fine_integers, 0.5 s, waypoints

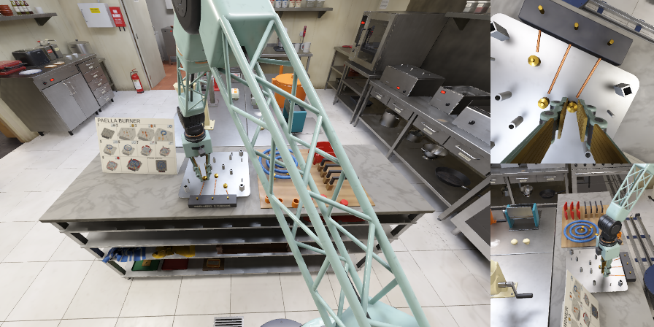R 729 400 51, 0 0 -100, -29 96 0, 21. Camera 64 208 726, 74 -2 -67, -3 -100 0
72895,40049,5132,4551,-31050,50,2067

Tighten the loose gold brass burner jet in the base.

72998,40044,5131,-2569,-31261,31,0
